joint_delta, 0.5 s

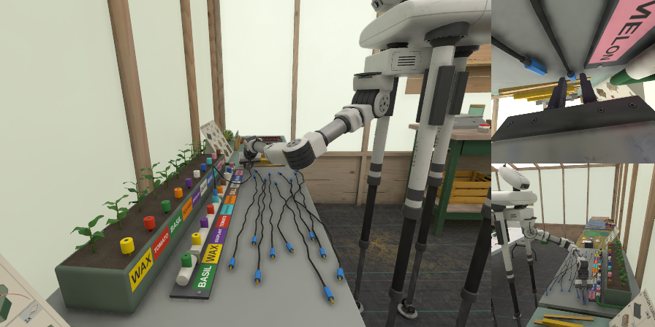R joints -37 65 97 100 -77 -44 -163, 732 -301 22, 15 -69 -71, 98 22 -1, 25. Torso joints 683. Base. Camera 630 975 413, 9 -96 -28, -100 -8 -2

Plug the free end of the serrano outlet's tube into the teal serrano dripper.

R499493504497508504500500
